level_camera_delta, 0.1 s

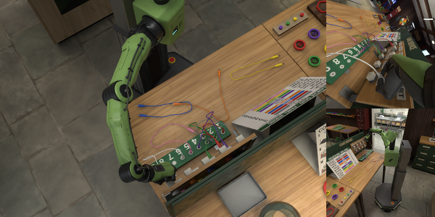R -65 1477 271, 21 92 -33, 84 1 55, 0, tips 18 36 105, 19 56 108, 6 45 63, -10 43 55. Base. Camera 2512, -5 93 36, 100 6 0

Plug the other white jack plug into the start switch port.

R499498499500500500500t500505498i501494497m500500500r500500500 B500500500
